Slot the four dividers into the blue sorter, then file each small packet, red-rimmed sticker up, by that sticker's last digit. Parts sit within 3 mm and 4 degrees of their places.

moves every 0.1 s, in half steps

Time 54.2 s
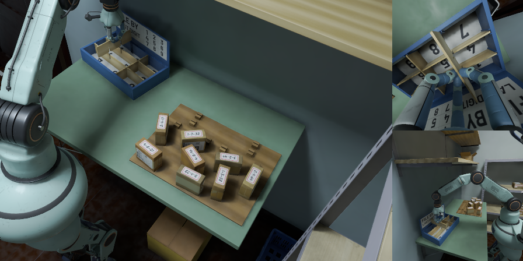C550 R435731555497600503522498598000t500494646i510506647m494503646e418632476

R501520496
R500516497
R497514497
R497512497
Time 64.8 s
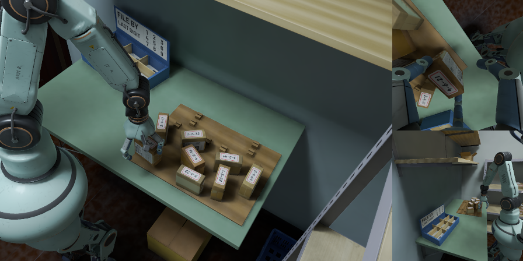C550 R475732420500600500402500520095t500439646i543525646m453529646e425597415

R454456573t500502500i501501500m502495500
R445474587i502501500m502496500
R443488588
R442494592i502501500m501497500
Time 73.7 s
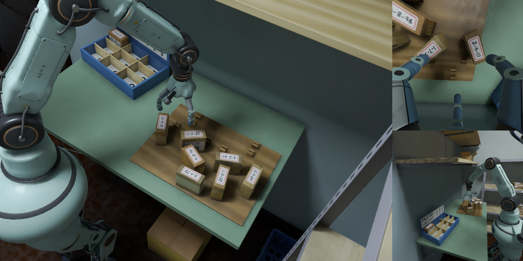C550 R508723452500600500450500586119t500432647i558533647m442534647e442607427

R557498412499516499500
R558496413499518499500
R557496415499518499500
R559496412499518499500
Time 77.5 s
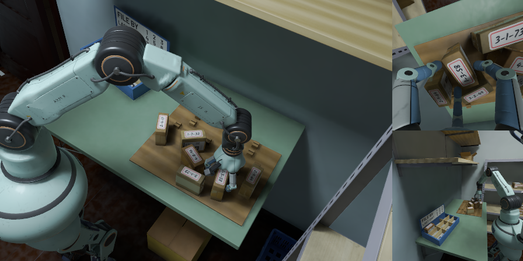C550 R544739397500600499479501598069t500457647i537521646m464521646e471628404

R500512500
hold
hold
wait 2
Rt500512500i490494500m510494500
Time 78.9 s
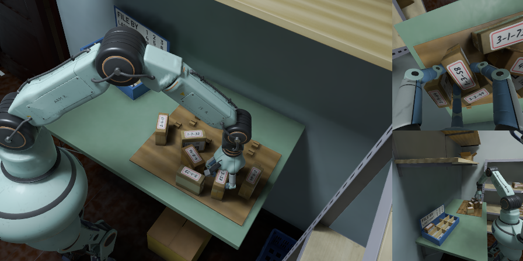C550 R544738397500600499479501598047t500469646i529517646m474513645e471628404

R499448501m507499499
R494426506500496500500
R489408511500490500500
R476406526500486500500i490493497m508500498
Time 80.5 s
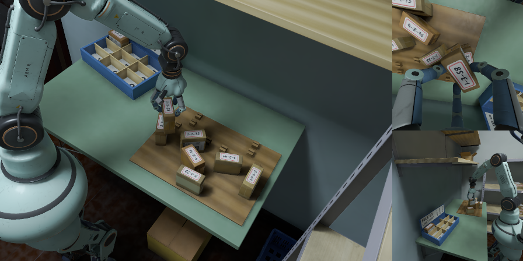C550 R497714449501600499435501576047t500470646i530517647m474513646e431600422

R432506585501480501500
R431506587501480501500
R434506587501480501500
R435506588501480501500i489493497m508499498
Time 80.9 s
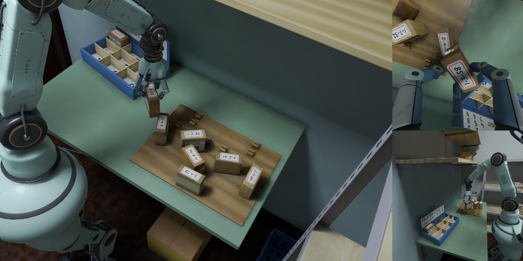C550 R482715468501600499424501565047t500470646i530517647m474513646e425600426

R436506587501480501500
R436506590501480501500
R438506588501480501500
R439506590501480501500
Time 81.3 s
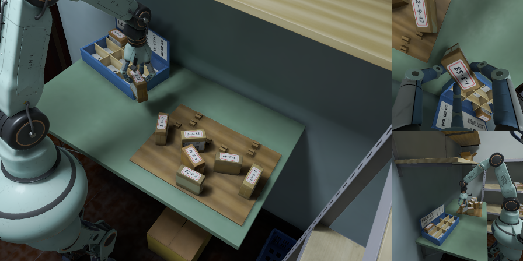C550 R468717487501600499415501553046t500470646i530517647m475513646e422601433

R439506592501480501500
R439506592501480501500
R441506591501480501500
R441506594501480501500
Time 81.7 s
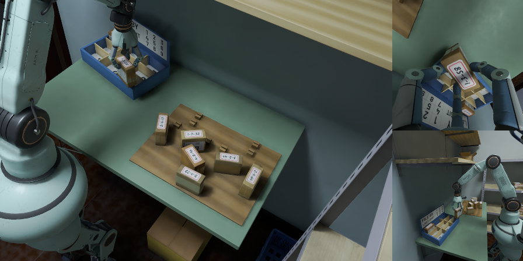C550 R454718508501600499408501539046t500470646i530517647m475513646e420605443

R445506592501480501500i489493496m507500498
R443506594503480500500
R445508592503482500500
R452510583501486501500
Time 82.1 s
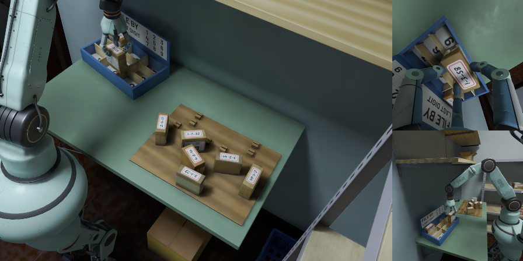C550 R442720528501600499403501526046t500470646i530517647m475514646e418611455

R459512570501492501500i489494497m506497498
R471514550501496501500
R483514528
R493510513
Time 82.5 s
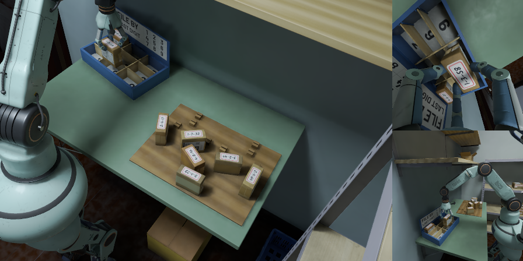C550 R436723537500600499403500523046t500470646i530517647m474513646e416617463

hold
R500500500m507499498
hold
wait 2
R500512500500498500500
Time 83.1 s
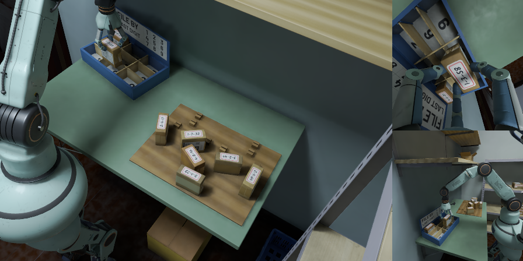C550 R436723538500600500403500523046t500470646i530517647m474513646e416617464

R499526501499498501500i490493497m508500498
R499544501496498501500
R500558500
R500556500
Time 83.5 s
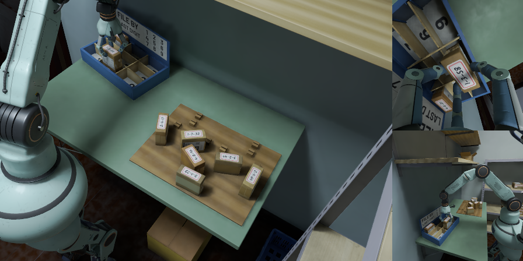C550 R436732538500600498402500521046t500470646i530517647m475513646e417622468

R500544500
R500530500
R500518500
R500508500i488494496m506498498
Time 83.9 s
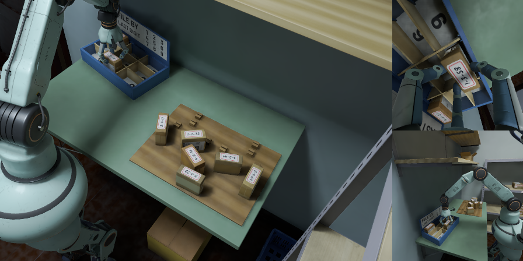C550 R436740538500600498402500521046t500470646i530517647m475513646e418625471

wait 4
Rt500503499i495497498m503499499
Rt500501500i500500501m501500500
Rt500498500i502501500m498501500
Rt500495500i503502500m496503500
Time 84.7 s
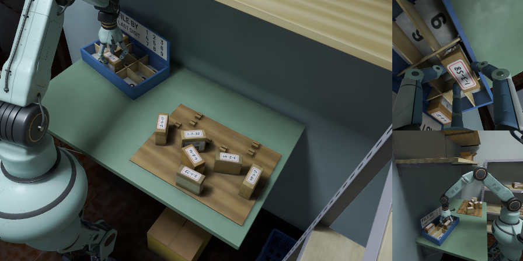C550 R436740538500600498402500521048t500469646i532518647m474513646e418625471

Rt500491500i506503499m491506500
Rt500491501i505503500m491507501
Rt500495501i502501500m494505501
Rt500498500m498503501
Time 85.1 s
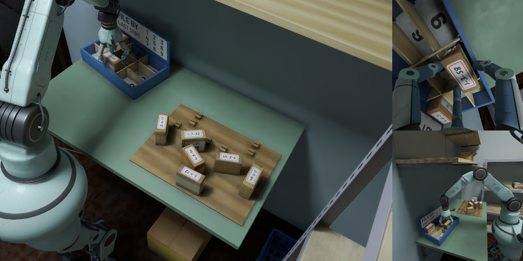C550 R436740538500600498402500521065t500460647i536521647m465519646e418625471

R500494500i499500500
R500480500i499500500
R503460497
R510440490
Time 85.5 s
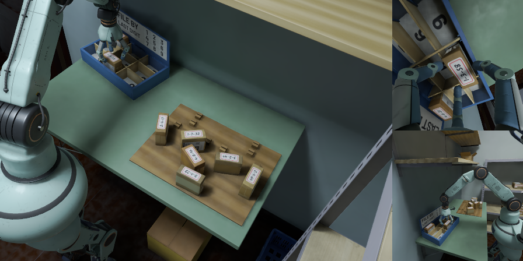C550 R436735538500600498402500521065t500460646i536521647m465520647e418623469

R527442471500506500500
R553462446500516500500
R570482426500524500500
R576492421499528499500
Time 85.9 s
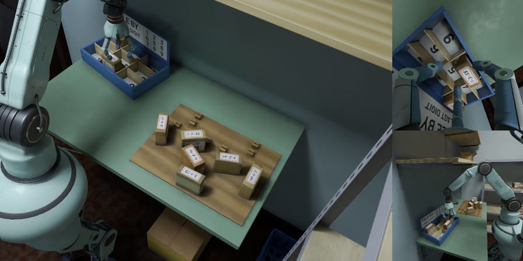C550 R446727527499600499405500531065t500460646i535521647m465520647e421615460

R575498422499530499500
R576500423499530499500
R576500423499530499500
R575500422499530499500
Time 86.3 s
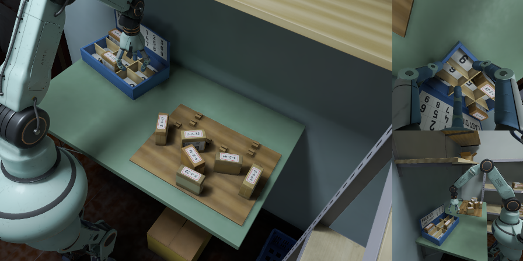C550 R463726510500600499415500552065t500460646i535521647m465520647e427611451

R573502423500530500500
R573502423500532500500
R576504423499532499500
R575504425499530499500
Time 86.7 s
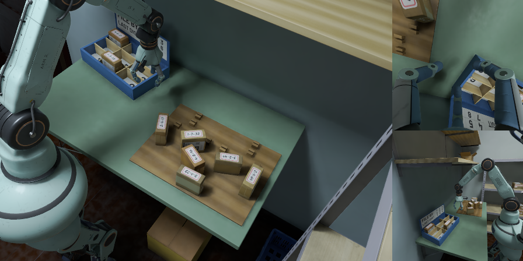C550 R479727493499600499429500571065t500460646i535521647m465520647e433609443

R575502425499530499500
R575502422499530499500
R573502423500530497500
R573502426500530497500
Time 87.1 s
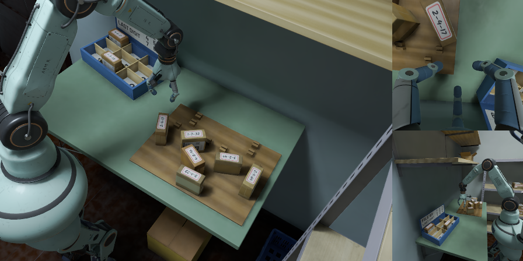C550 R495727476499600499447500585065t500460646i535521647m465520647e440610437

R575502425499530499500
R575502425499530499500
R576502423499530499500
R573502423499530499500
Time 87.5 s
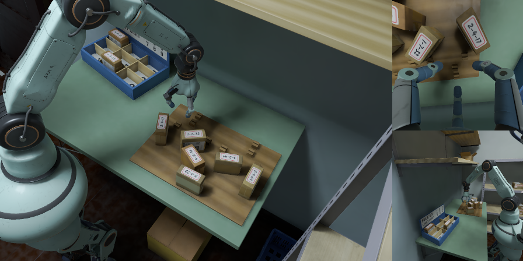C550 R512728459500600499468501595065t500460646i535521647m465520647e448612431

R573502423499530499500
R575502425500530500500
R576504423500532500500
R575504425500530497500
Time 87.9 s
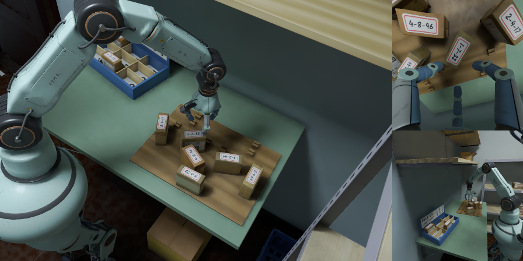C550 R528728443499600500491500600065t500460646i535521647m465520647e457617425

R575504422500530497500
R569506428499526499500
R565508435499522499500
R555510447499514499500
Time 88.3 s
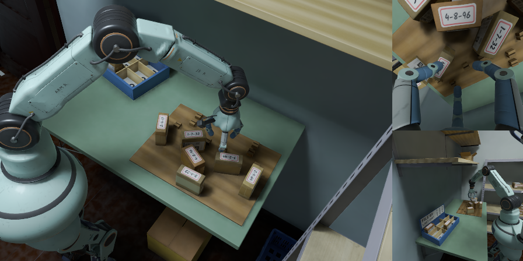C550 R544730426500600500511500599065t500460646i535520647m465520647e467625418

R539510462
R523512475500502500500
R511508489
hold
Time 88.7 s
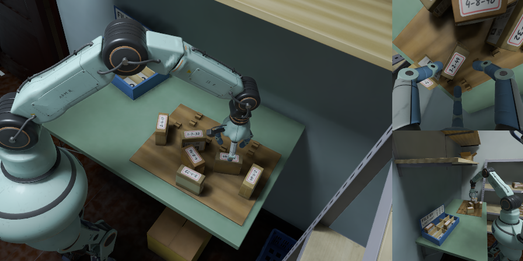C550 R550732420500600500514500599065t500460646i535520647m465520647e472630415

hold
hold
hold
hold
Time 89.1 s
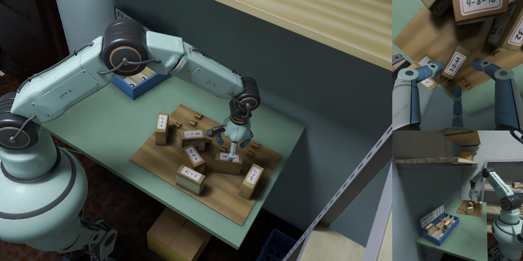C550 R550732420500600499514501599065t500460646i535520647m465520647e472630415

R500514500t500499500i501500500m499501500
R497528500
R499544501
R500552500m499500500
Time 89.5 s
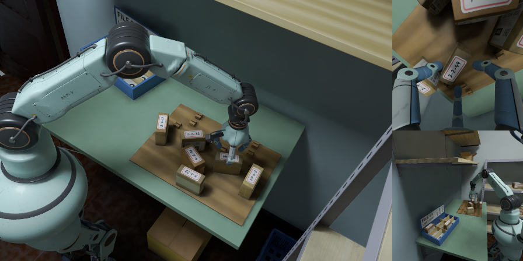C550 R549739420500600499514501599067t500459646i536520647m464521647e473632415

R501544499
R500526500
R500512500
hold
